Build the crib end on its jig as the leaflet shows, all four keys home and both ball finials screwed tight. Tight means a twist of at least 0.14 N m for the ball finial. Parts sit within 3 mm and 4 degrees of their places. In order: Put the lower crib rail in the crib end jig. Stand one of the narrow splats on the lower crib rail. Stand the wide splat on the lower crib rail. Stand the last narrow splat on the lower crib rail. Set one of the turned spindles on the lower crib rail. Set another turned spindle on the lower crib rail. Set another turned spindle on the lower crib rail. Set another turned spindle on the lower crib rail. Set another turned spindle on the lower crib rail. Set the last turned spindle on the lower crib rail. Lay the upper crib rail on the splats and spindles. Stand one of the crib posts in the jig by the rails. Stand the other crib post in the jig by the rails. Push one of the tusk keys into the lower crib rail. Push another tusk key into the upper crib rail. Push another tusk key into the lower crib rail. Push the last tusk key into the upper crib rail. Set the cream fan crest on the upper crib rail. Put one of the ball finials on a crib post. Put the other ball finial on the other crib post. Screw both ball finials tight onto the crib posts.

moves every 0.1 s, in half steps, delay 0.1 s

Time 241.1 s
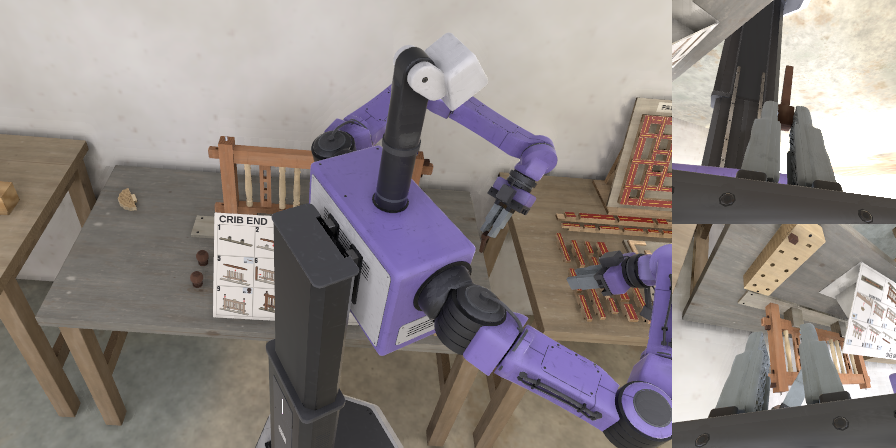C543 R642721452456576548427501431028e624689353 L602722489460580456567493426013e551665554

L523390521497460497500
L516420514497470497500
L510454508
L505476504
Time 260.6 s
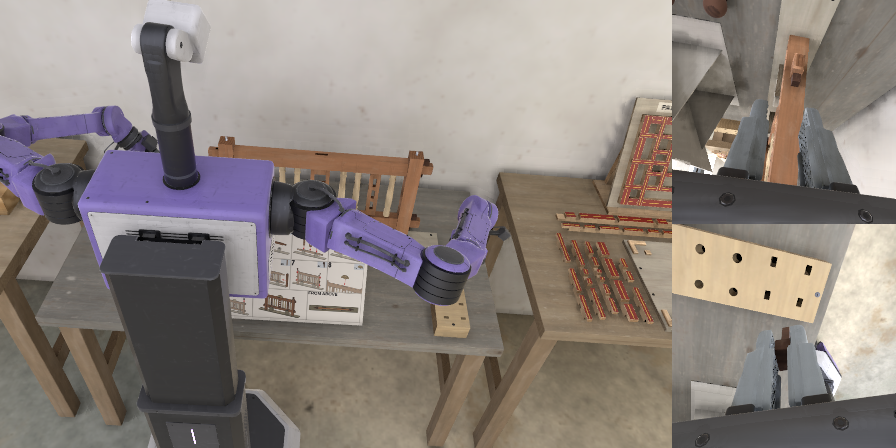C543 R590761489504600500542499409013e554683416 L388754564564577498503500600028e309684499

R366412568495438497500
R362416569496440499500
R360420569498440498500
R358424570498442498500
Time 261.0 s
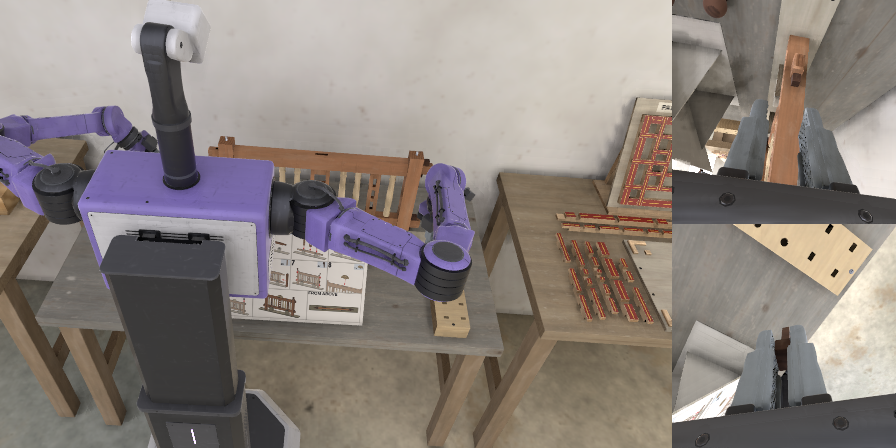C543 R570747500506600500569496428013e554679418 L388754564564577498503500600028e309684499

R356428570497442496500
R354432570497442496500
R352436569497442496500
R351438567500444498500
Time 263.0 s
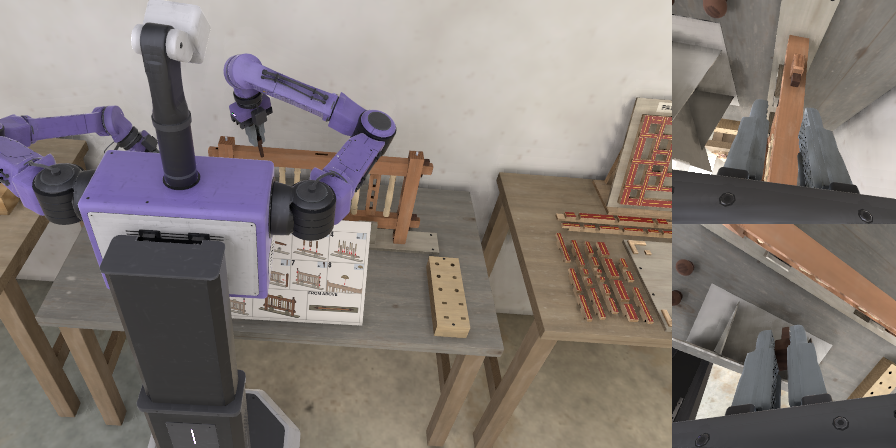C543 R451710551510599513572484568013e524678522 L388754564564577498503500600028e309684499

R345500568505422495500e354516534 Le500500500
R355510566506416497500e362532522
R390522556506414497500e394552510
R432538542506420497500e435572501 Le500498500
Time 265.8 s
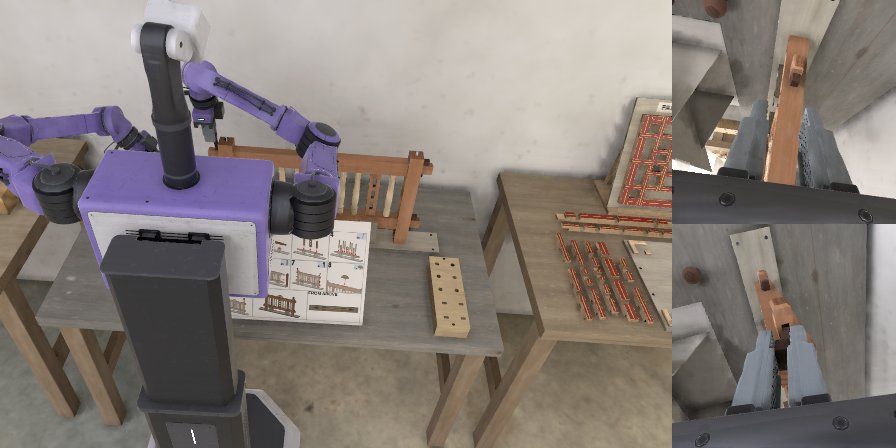C543 R420721566501598519503481598013e495693528 L388754564564577498503500600028e309684499

R501504504486500500500
R501504506486500500500
R499504508486500500500
R499502508486500500500e484504499
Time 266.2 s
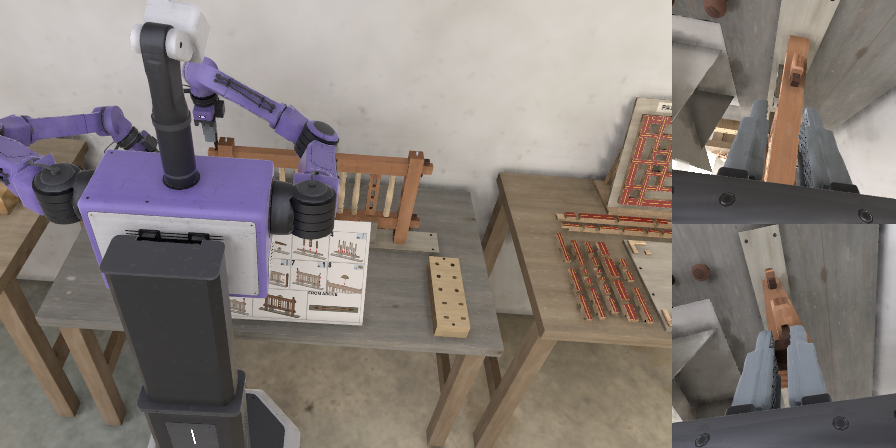C543 R420722566501599512503488599013e493693528 L388754564564577498503500600028e309684499

R500502510486500500500e484502499
R500502510486500500500
R500502510486500500500
R502500510488500500500
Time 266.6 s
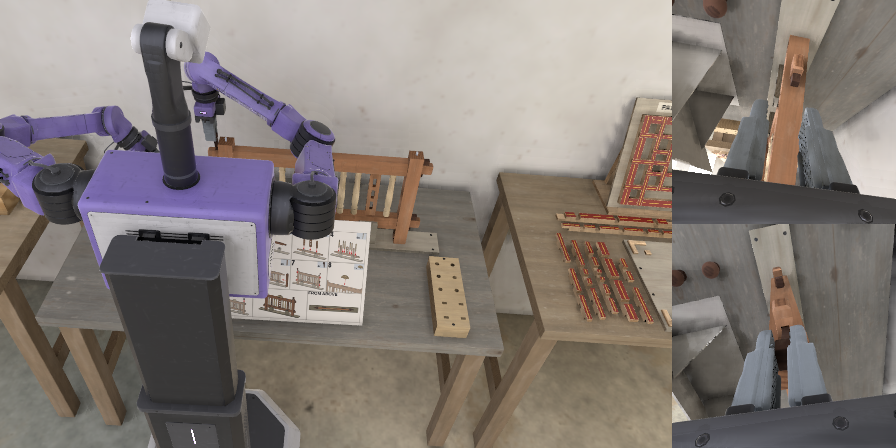C543 R420722568501600504503496600013e490692528 L388754564564577498503500600028e309684499

R501500508492500501500
hold
hold
hold
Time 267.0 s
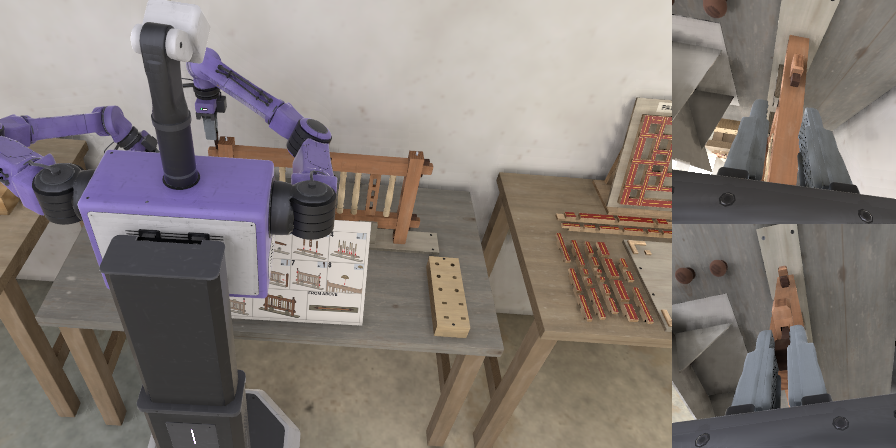C543 R420722569501600500503500600013e489692528 L388754564564577498503500600028e309684499

hold
R502510500
R502520500
R502530500
R502534500
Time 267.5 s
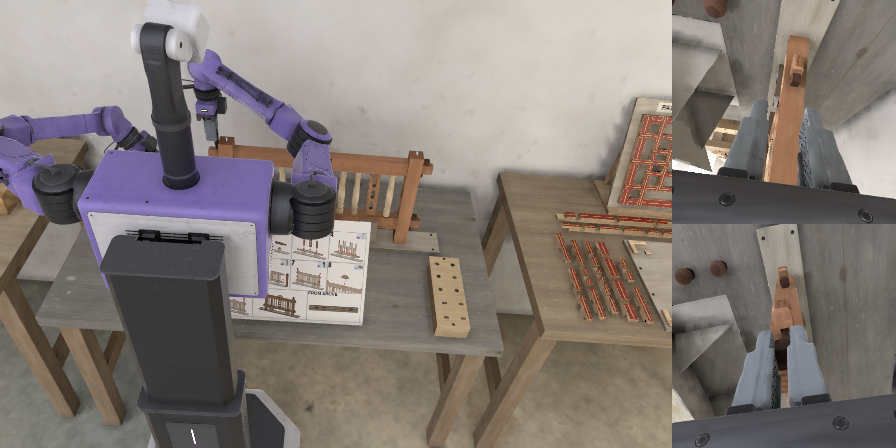C543 R421725569501600500503500600013e489693528 L388754564564577498503500600028e309684499

R502536500
R502534500
R502532500
R502530500
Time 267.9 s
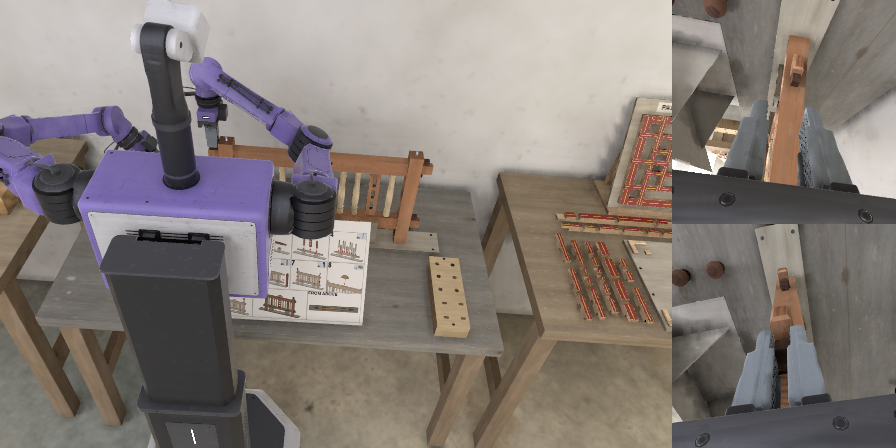C543 R421730569501600500503500600013e490697527 L388754564564577498503500600028e309684499

Re497518496
R502512500
hold
hold
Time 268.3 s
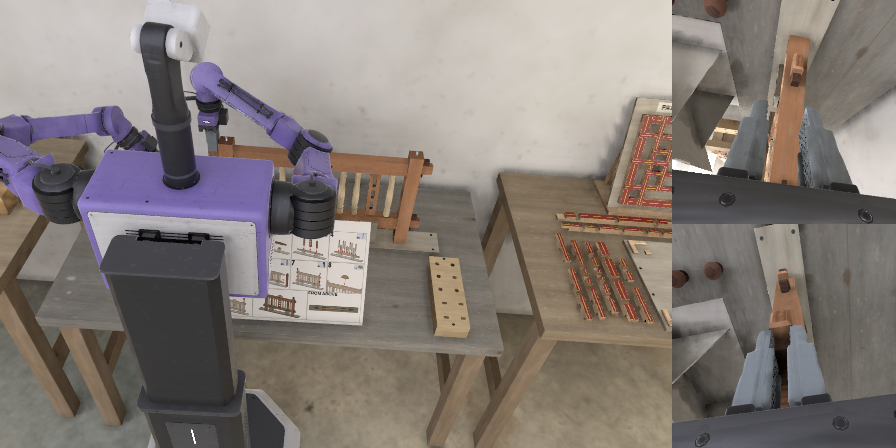C543 R421732569500600500503500600013e490698527 L388754564564577498503500600028e309684499

hold
R500500502
hold
hold
hold
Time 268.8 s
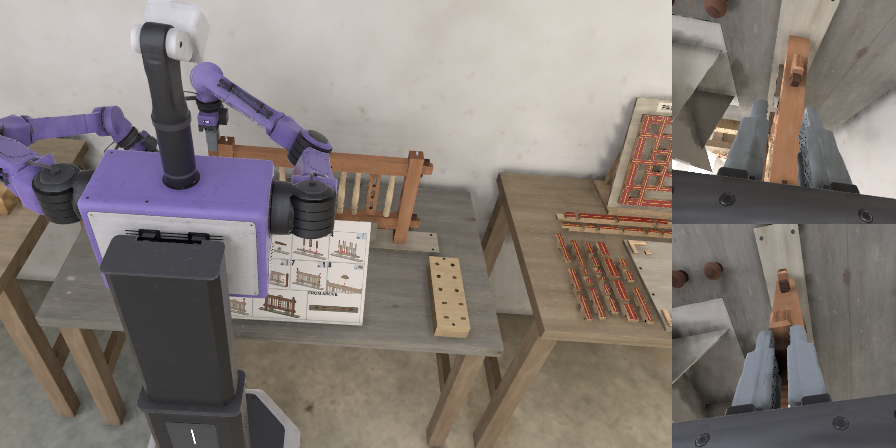C543 R421732569501600500503500600013e490699527 L388754564564577498503500600028e309684499

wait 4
R500500500500500500515 L498502502500502502540
R500502500 L485514507505508507540
L470532515511516516540
L448556527519528529517
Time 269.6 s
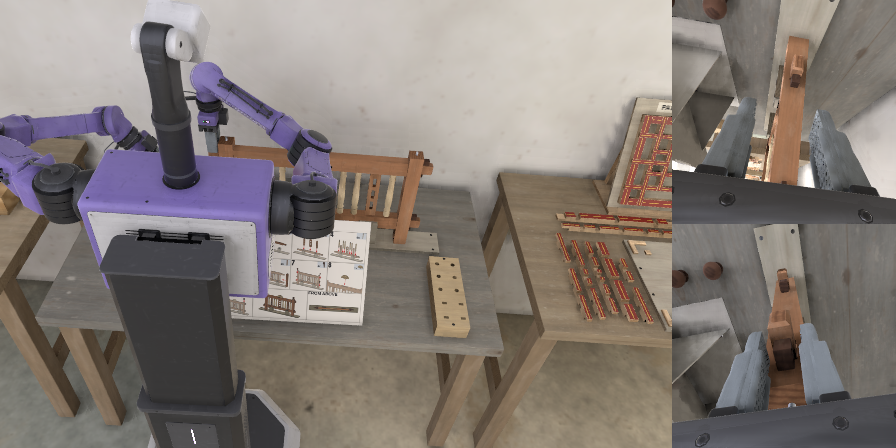C543 R421732569501600500503500600028e490699527 L388754564564577498504499600061e309684499

R502498498 L429574537525540540500
R502482500 L417586545529546550500
R502460498 L409590548532550553500
R502434489 L407590551532550553500
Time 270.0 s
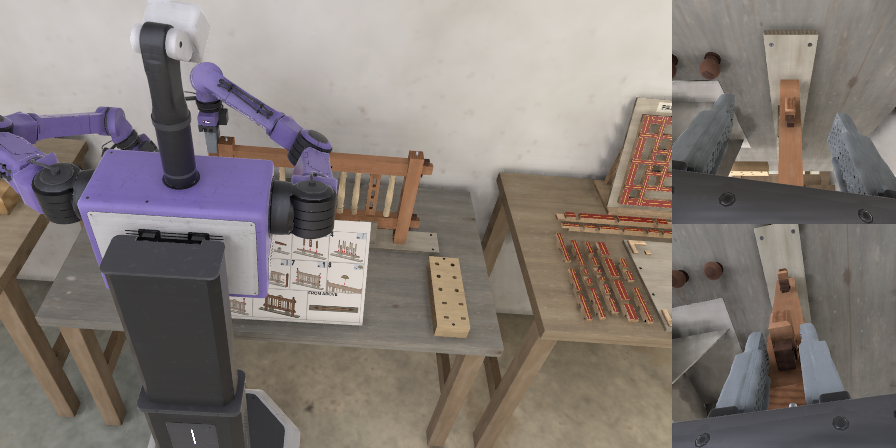C543 R421731569501600500503500600028e490697527 L377766570545589498527489596078e314683505

R501416473 L406590553534550553500
R504410440e528434509 L406588553534550553500
R506414408e543438505 L406588555534550555500
R509426389e547438504 L406586555534552555500
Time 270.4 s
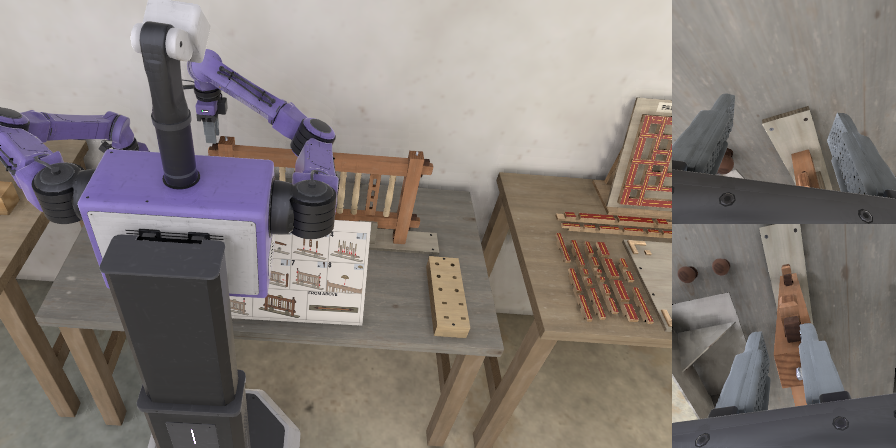C543 R421721566500600500503500600028e492690528 L364778577523597504551485584078e318684509

R511436386498500498500e546442498 L408584555534552555500
R510452405 L410584554534550553500
R506468430 L416578553531548549500
R503482459 L431564547525540540500
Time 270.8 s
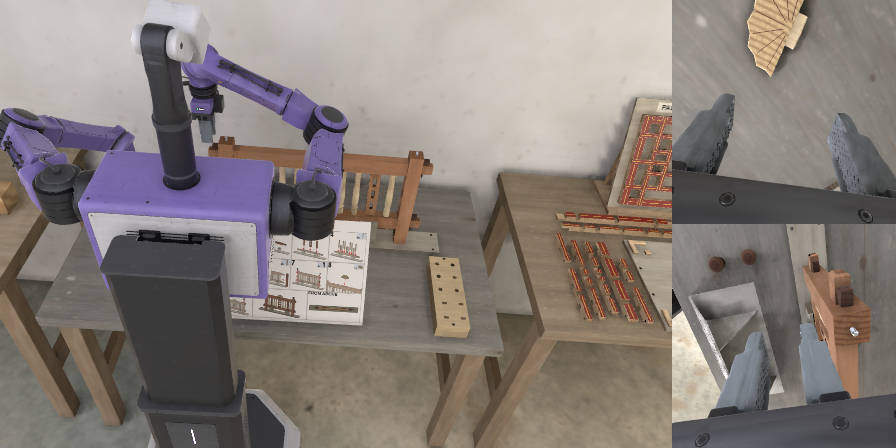C543 R422710550500600501503499600028e499681528 L349792585497598518576490564078e323688514

R502492479 L449546535520530531500
L471528521514518520500
R501498496
hold
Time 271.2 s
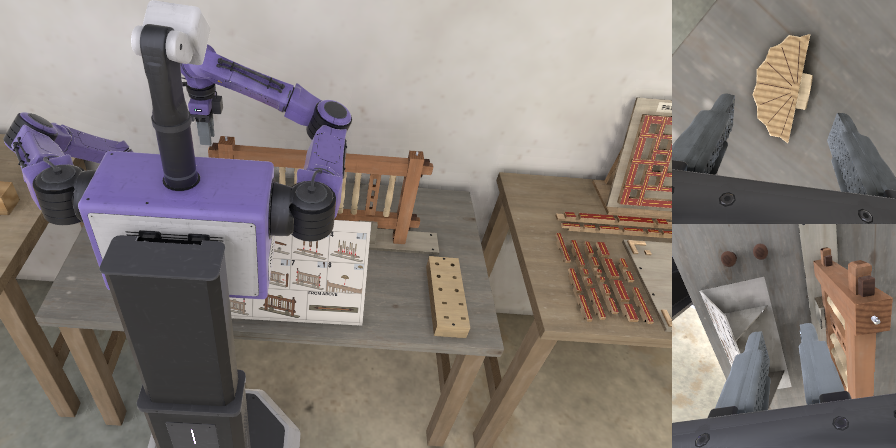C543 R423708544501600500503500600028e501678528 L340801592483593532588500548078e327692517

hold
hold
hold
L497512505
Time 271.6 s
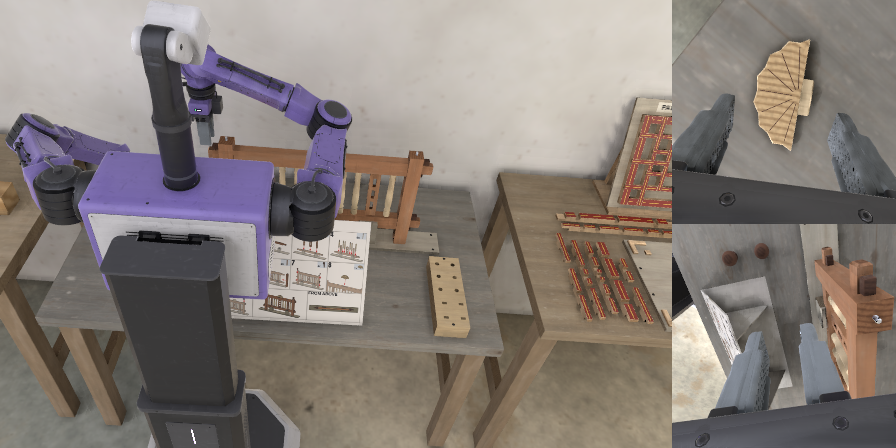C543 R423707544501600499503501600028e501678528 L339801592482593533588500547078e328693517

L492524510
L489540516500498498500
L487552519
L489548518
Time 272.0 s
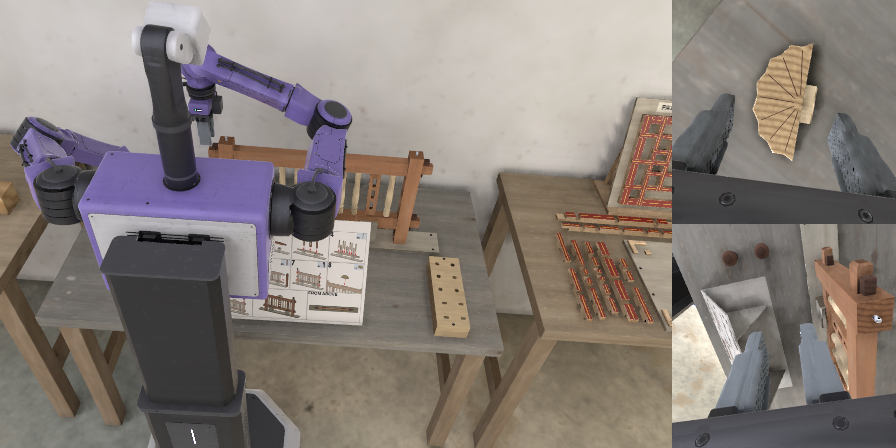C543 R423707544501600499503501600028e501678528 L338805594482593533588500548078e329695517

L492540514
L495526509
L499516506
hold
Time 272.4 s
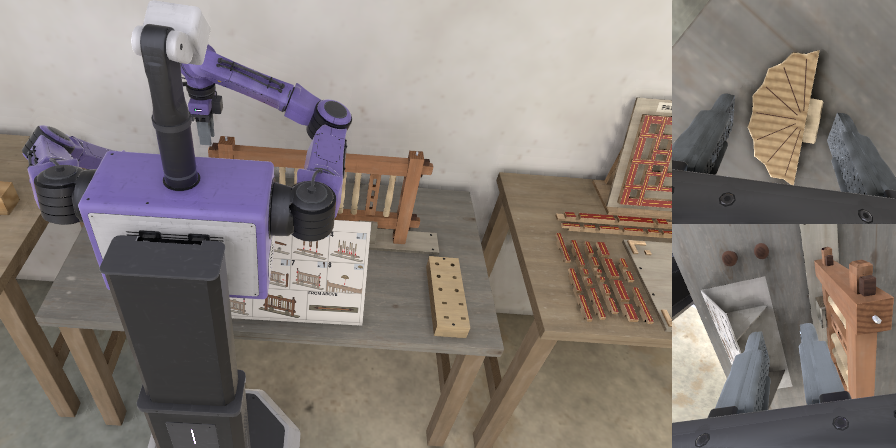C543 R423707544501600499503501600028e501678528 L337811596483593532588500548078e333702518

L498504502
hold
hold
hold
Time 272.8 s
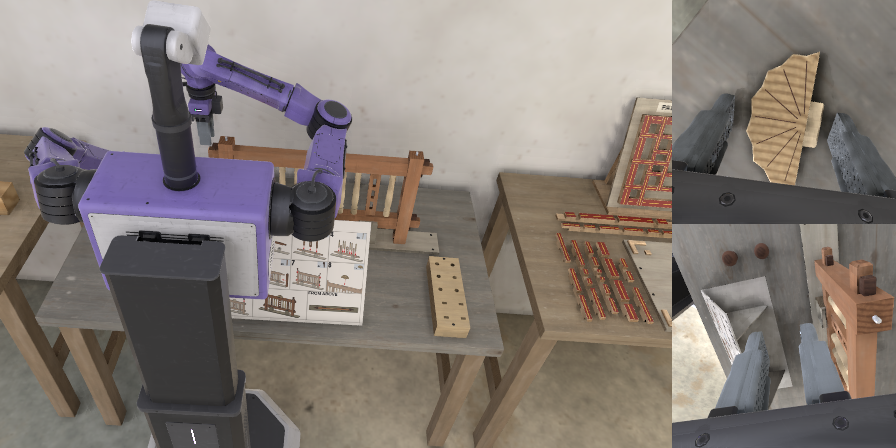C543 R423707544501600499503501600028e501678528 L337812596483593533588500548078e334703519

L500500500500500502460
L500500500500500502460
L500500500500500500460
L500500500500500500460
L500500500500500500490
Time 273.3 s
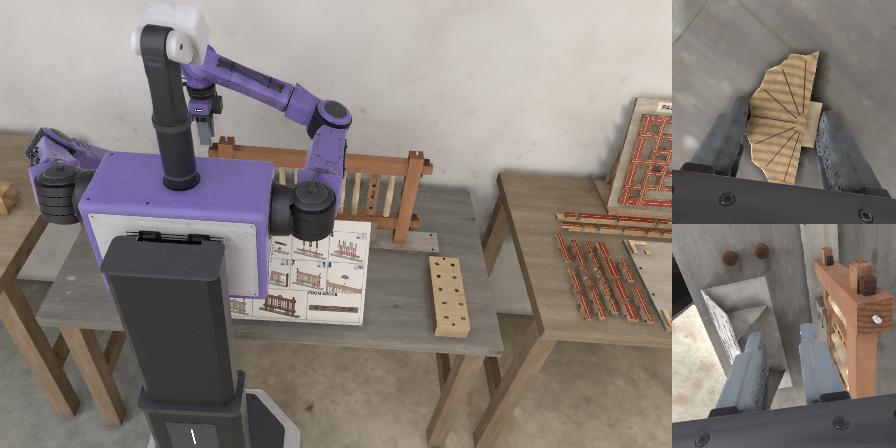C543 R423707544501600499503501600028e501678528 L337812596482593533588500548056e334703519

L500500500500500500490
L500500500500500500490
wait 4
R513498502498524502508 L500474498
R525494504495550507500 L502448500502502502500
R540490507492578512500 L508410499513514514500
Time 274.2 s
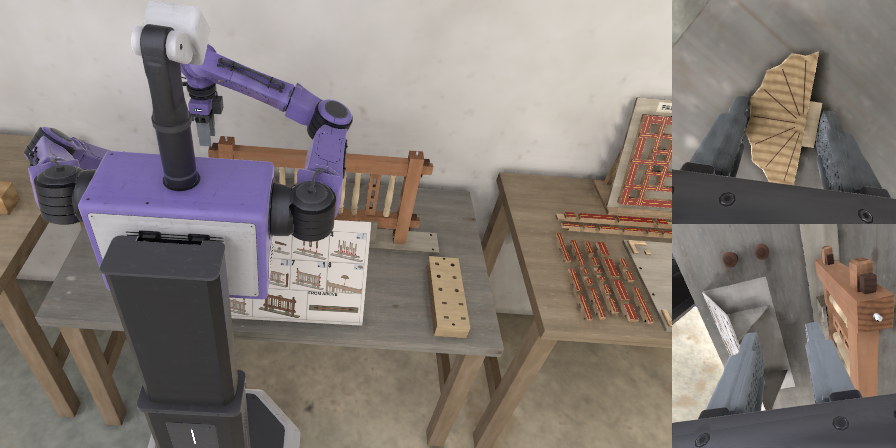C543 R423707544500600499508501600036e501678528 L337811596482593533588500548056e334703519

R548486508490596514500e572482483 L518382499523528528500
R552486509489606516500e576488481 L535364494532540541500
R553486511487610517500 L555356490539548548500e469398483
R553486513485610519500 L575354485542552552500e481412487
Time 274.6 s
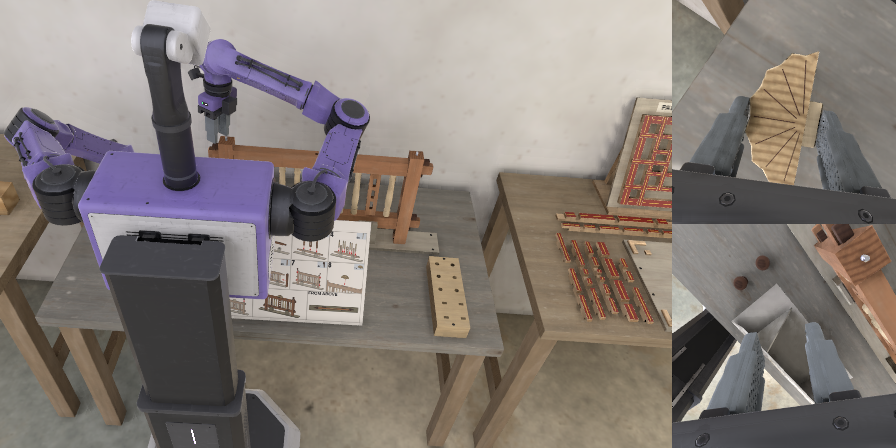C543 R432705546490599496561510579036e514675525 L341790596474583549594511532056e327685517

R551486513485608519500 L588352482544554553500e497416492
R551484513483608521500 L602352478544554553500
R551484513484608523500 L611352474544552551500
R553484515484608525500 L619356471544552551500
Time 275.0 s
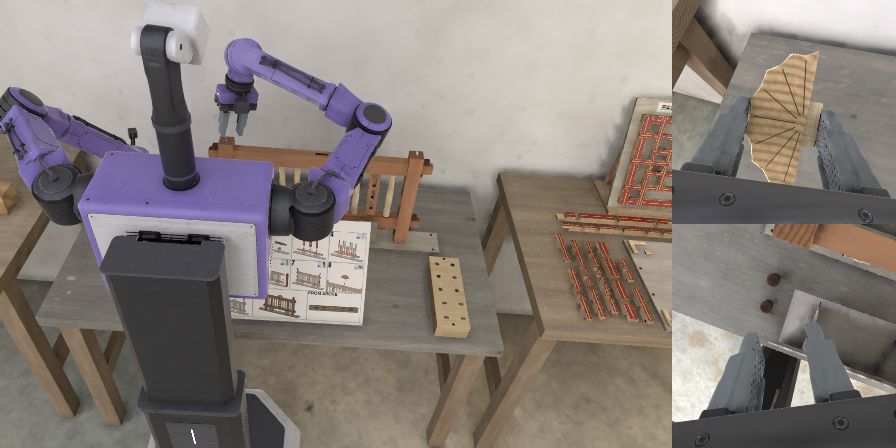C543 R439703548477597497592523530036e527674519 L355768592471561574594533509056e327672516

R553484515482606525500e580498447 L622358468544550551500
R554486517482606525500e574502446 L624360468544550551500
R552484517480606526500 L626362466541550550500
R552484517479606528500 L628364465541550550500
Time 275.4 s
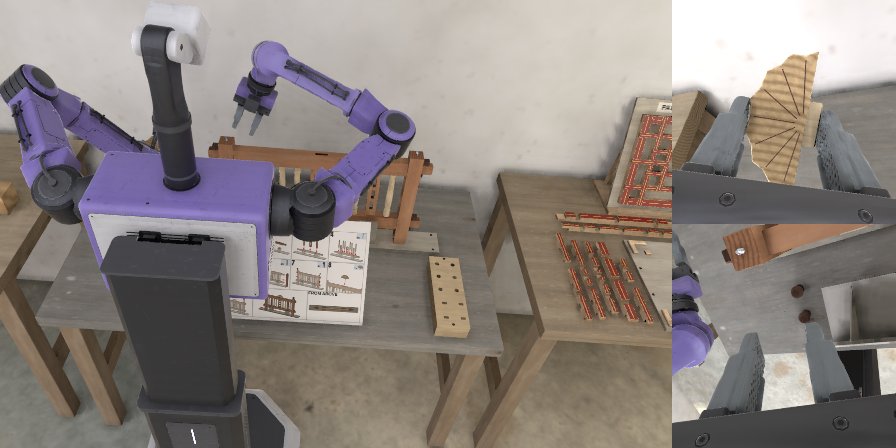C543 R448701551464593506589536473036e539674511 L374746587481536592583556495056e338659519

R554484517479604528500 L632368463541550550500
R554484517477604530500e558500437 L635370460544550551500
R556486517475604531500e552502438 L639374457544550551500
R556484519473604531500e547504441 L647382456544552553500
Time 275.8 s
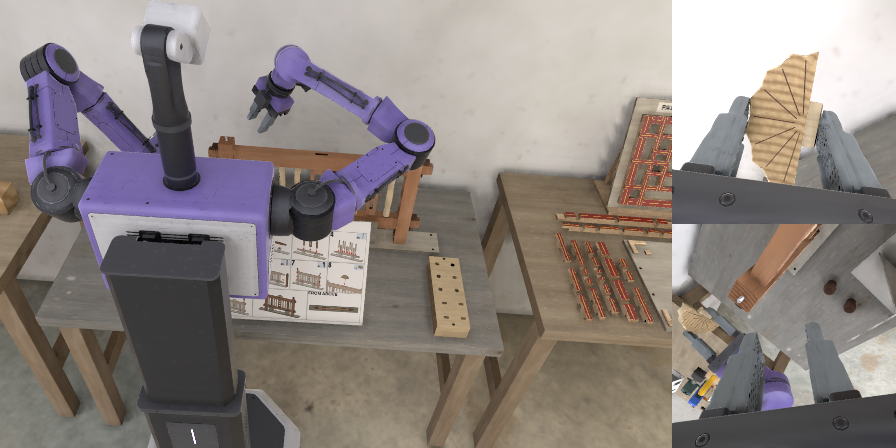C543 R455699553457589516559541431036e547673504 L392728582498515599565575490056e349649519

R558484518473604531500 L653390455544552553500
R558484518471604531500 L659404456544554553500
R558486516471604530500 L663418455544554553500
R551488515472592527500 L667436454544554553500e611466462
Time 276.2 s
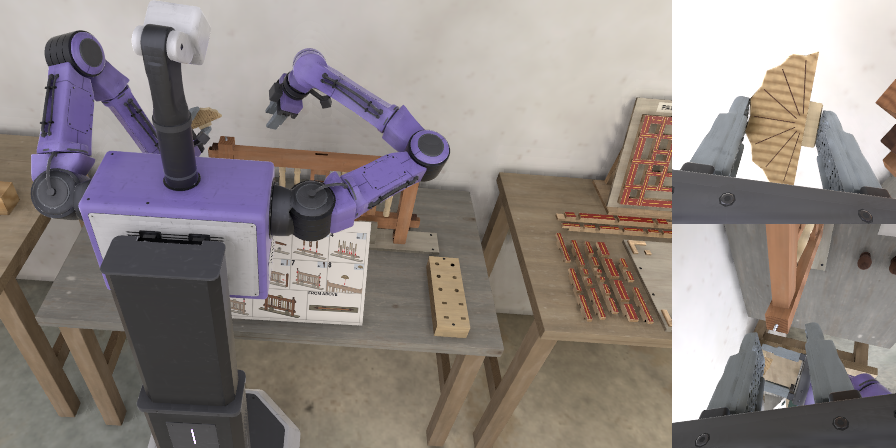C543 R465696556455584530498533405036e555673492 L419710575528493596535593496056e371636514

R543490511476576523500 L669454454544554553500
R528492507484550515500 L669472456544554553500e583494477
L663486459541550550500e556508492
L634494466534542541500e524516508
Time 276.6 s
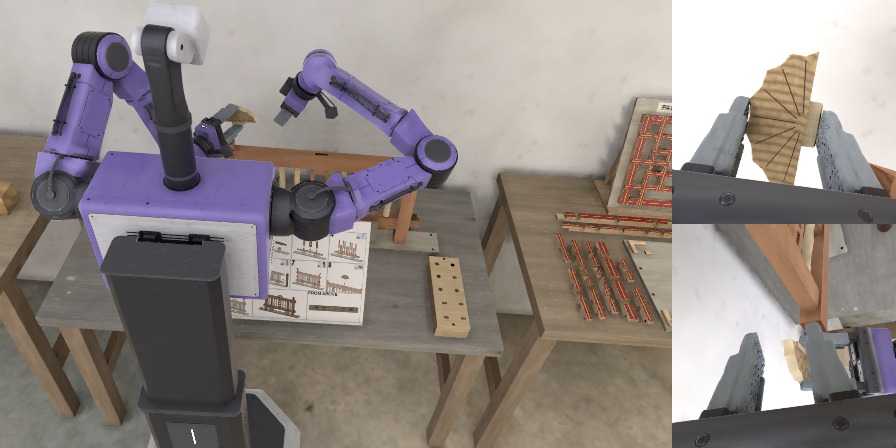C543 R471695558458583536464521409036e557672488 L445704568557485581508599513056e385634510

R500500502 L599500474524532530500e501516516
L558500486513520518500e490512514
Le490508510
L510500498503504504500
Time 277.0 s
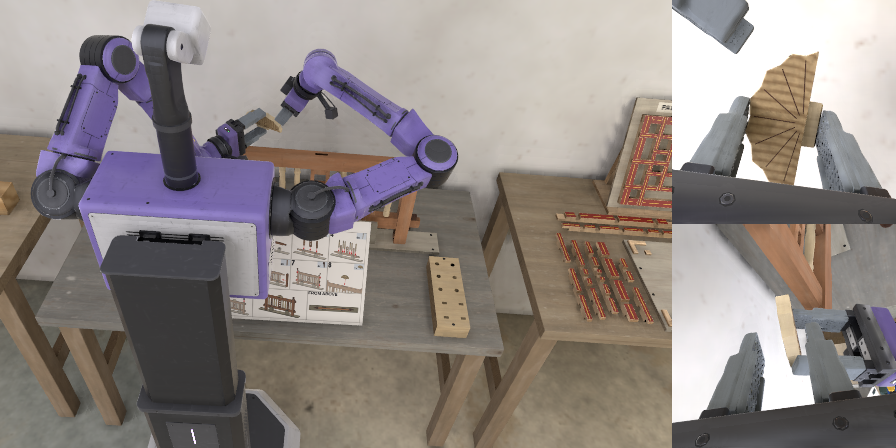C543 R471695558459584536462520410036e557672488 L458704565569485570498597522056e385637512

hold
hold
hold
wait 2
R492512503
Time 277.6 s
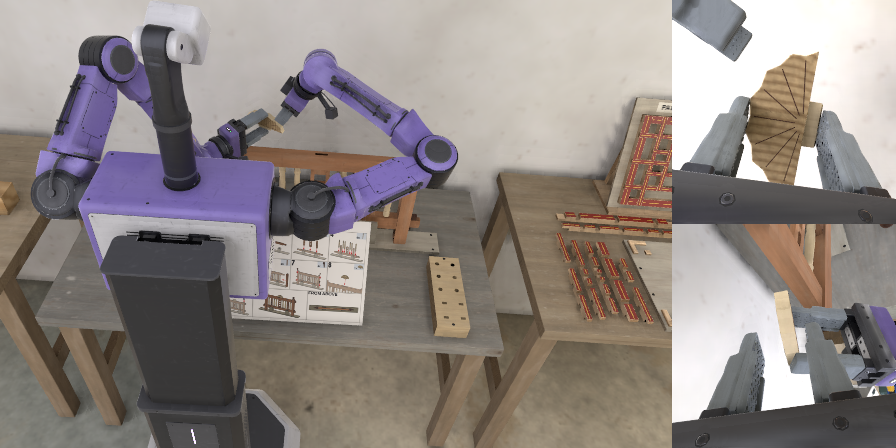C543 R471695558459584536463521410036e557672488 L458704565570486570497597523056e385637512

R485526507
R476544514
R471552521e488516526
R473550521
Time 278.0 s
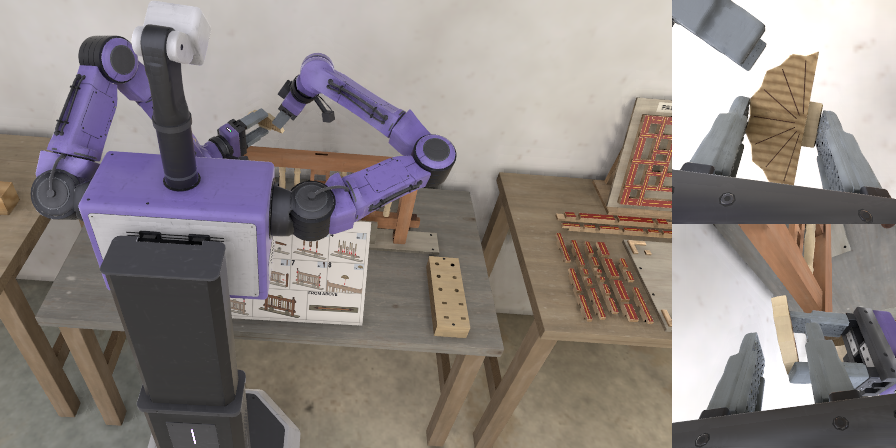C543 R469699559459584536463520409036e556672489 L458704565570486570497597523056e385637512

R478542516
R488526510
hold
hold
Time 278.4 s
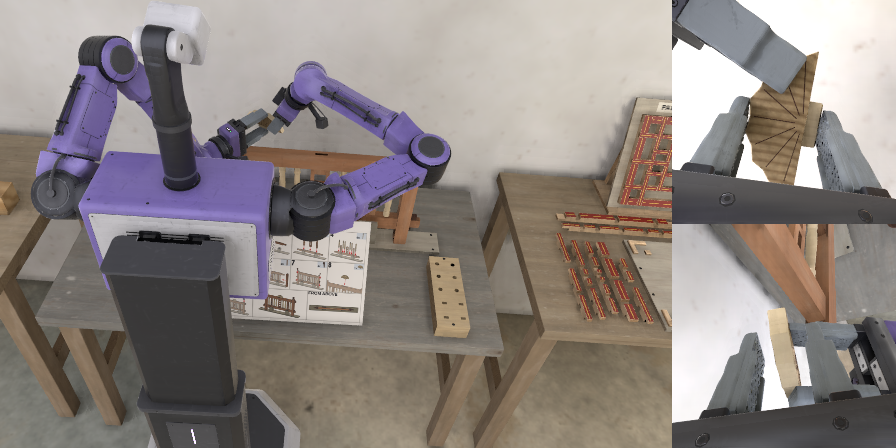C543 R465705562459584536463520410036e554674493 L458704565570486570497597523056e385637512

hold
hold
R498500500500500500464
hold
hold
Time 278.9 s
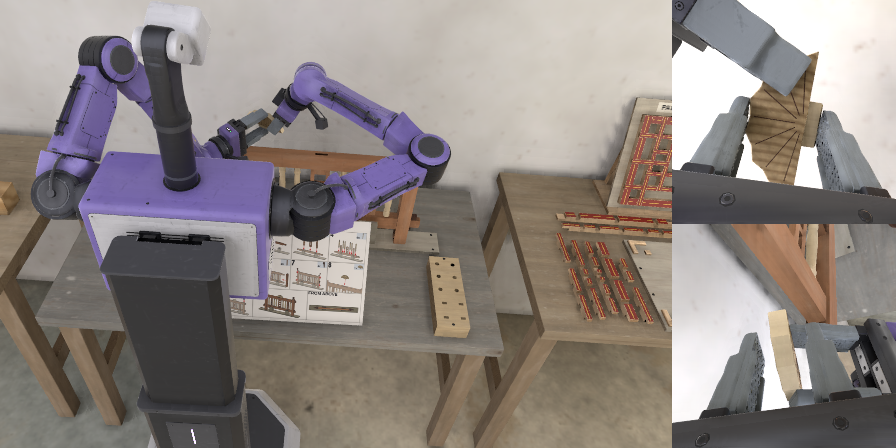C543 R465705562459584536463520410034e554675493 L458704565570486570497597523056e385637512

hold
hold
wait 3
L500500500500500500518
hold
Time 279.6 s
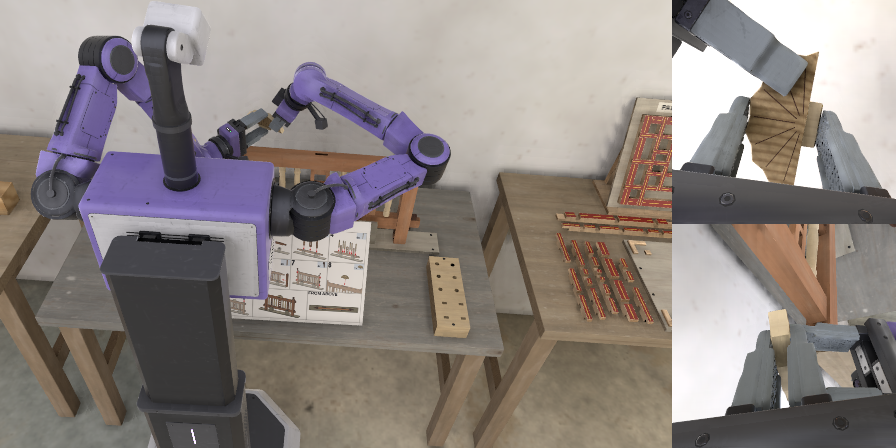C543 R465705562459584536462521410013e554674493 L458704565570486570497597523056e385637512

hold
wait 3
L490500490
L475504476
L451506462
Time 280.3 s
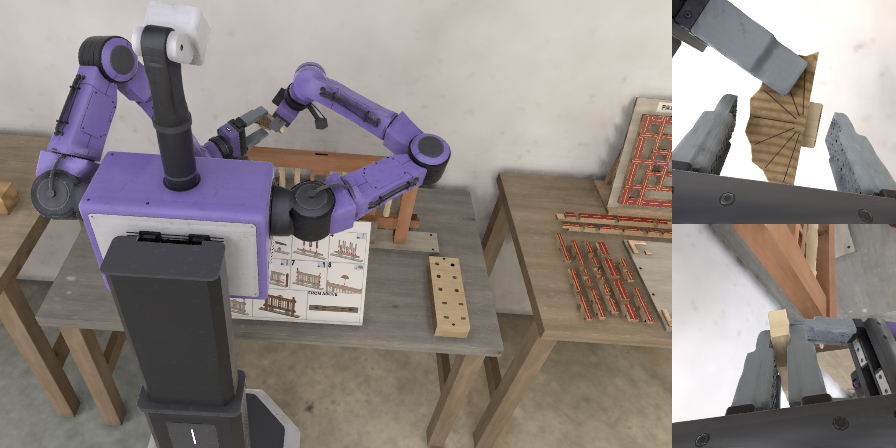C543 R465705562459584536463520410013e554674493 L458704565570486570497597523074e385637512

L425508452
L399504467
L374496498
L357486531e436474485
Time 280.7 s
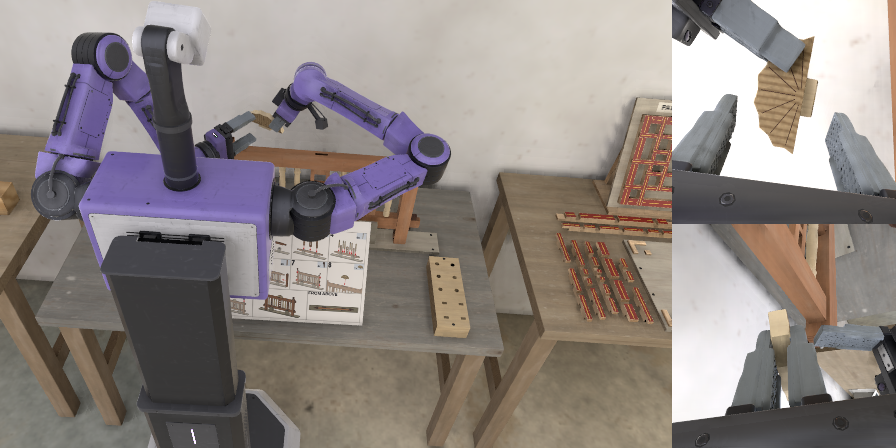C543 R465705562458584536463520410013e554674493 L448705559570486570497597523074e382634510

L349482553e430474484
L345478564e432478482
L345478566e430484484
R512502500498496500500 L347478567e434490485
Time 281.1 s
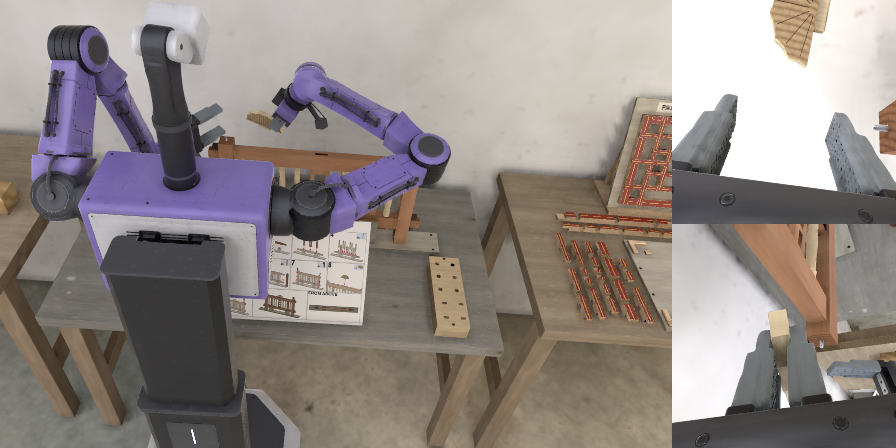C543 R465705562459584536463520410013e554674493 L423702566570486570497597523074e368630507

R533506502496492499500 L353478564e441496490
R566514509489486498500 L372482557
R606524512485478495500 L402486544
R635530517481470495500 L436490529
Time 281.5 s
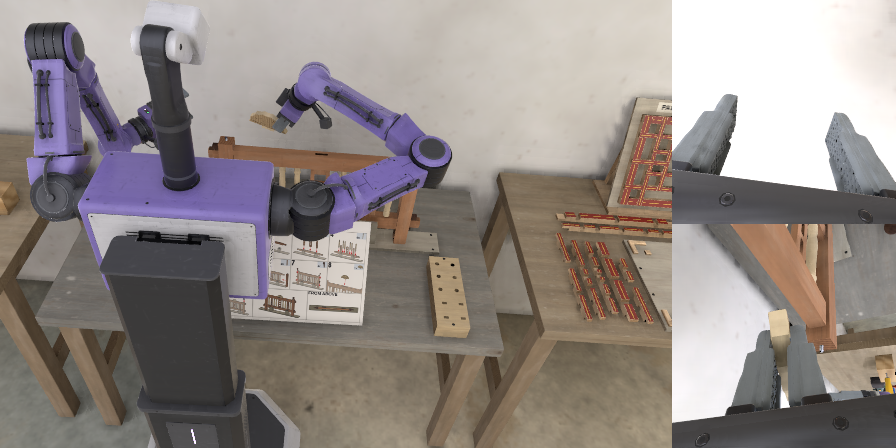C543 R471707563458585532467518407013e556676490 L401699576570485570498597523074e360629506

R653534516479466494500e516522473 L466494516
R653540516477464494500
R642550514474462492500
R611556509479466494500
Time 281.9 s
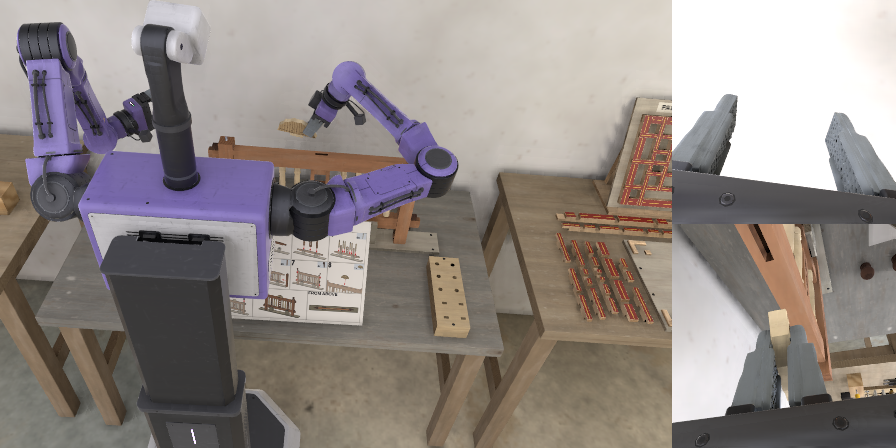C543 R491711565456588516482509402013e558678486 L395698579570486570497597523074e359629506

R570556506
R533546502
R512528500498496498500
hold
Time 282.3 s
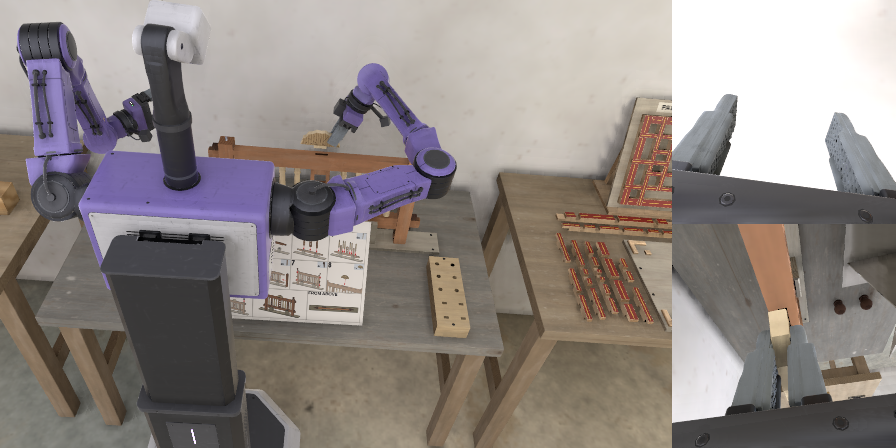C543 R505720567457590501497500400013e558680488 L395698579570486570497597523074e359629506

hold
hold
hold
R500508500498500500500
R500514500
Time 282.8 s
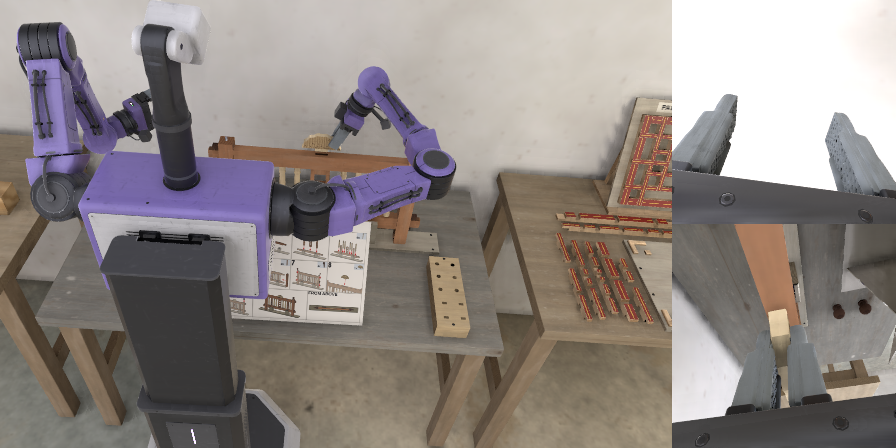C543 R505721567458591501497500400013e558680488 L395698579570486570497597523074e359629506

R502522500
R502526500
R500528500
R500526498500500498500
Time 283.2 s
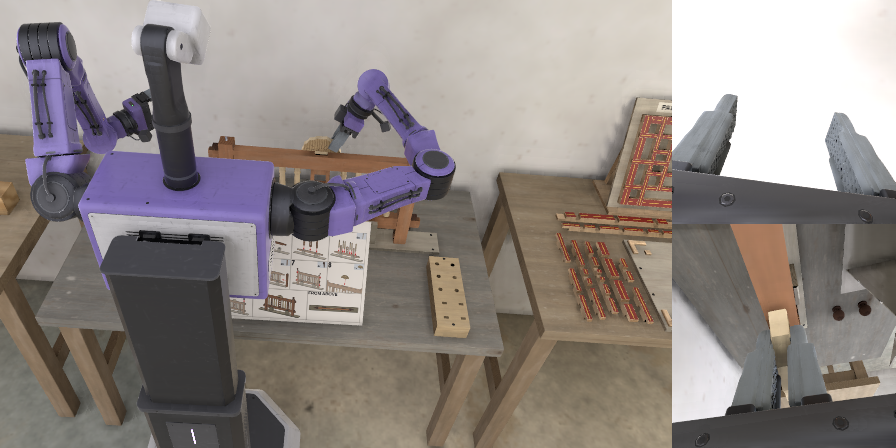C543 R505724567457590500497499400013e558681488 L395698579570486570497597523074e359629506

hold
hold
hold
R500504500
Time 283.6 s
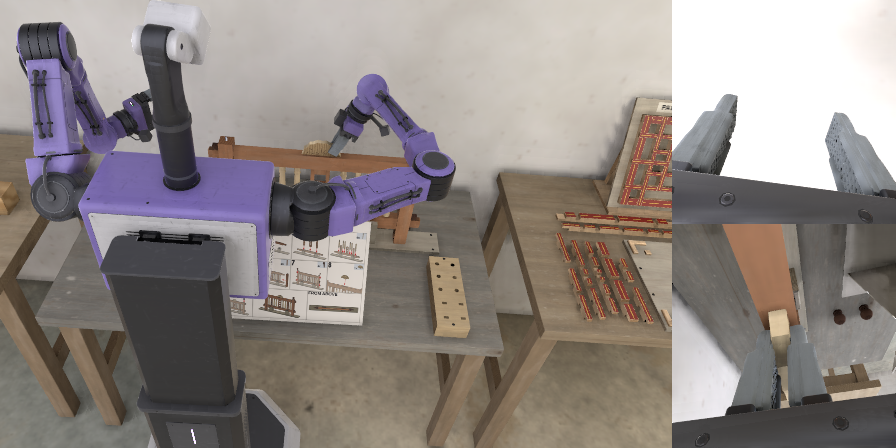C543 R505727566458591500497499400013e558681488 L395698579570486570497597523074e359629506

hold
hold
R500500500500500500500
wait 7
R500502500500500500517 L502524489493492493486
L504550477481484483500
L509588460467472471500
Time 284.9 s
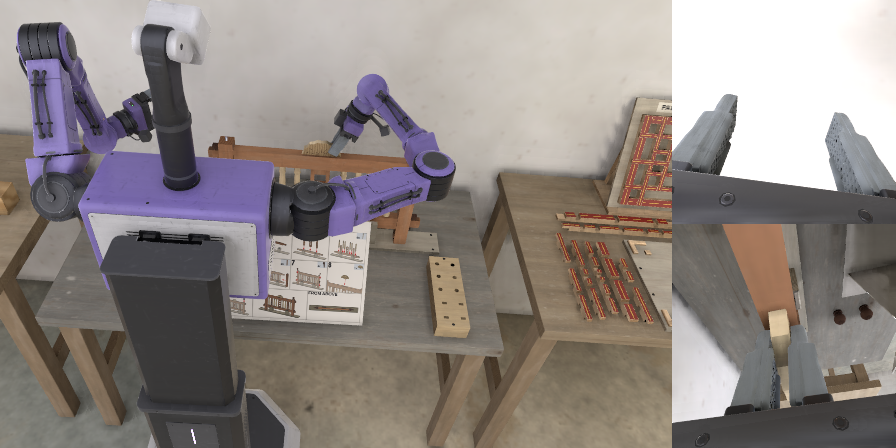C543 R505727566458591500497499400028e558681488 L395698579569486571498597522072e358629506

R500496500 L511616447455462461500
R508482499 L513638437448456456500
R516462499 L512648429443452453500e488596571
R526438497 L511650425441450453500
